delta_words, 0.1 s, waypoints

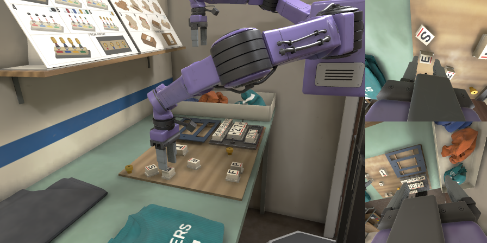R 78 52 1259, 0 100 0, 44 0 90, 94. L -70 391 725, 0 100 0, 51 0 86, 42. Base. Camera 452, -2 33 94, 100 5 0

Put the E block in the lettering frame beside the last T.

R near 1 L down 25 tipaway 0 B500500500
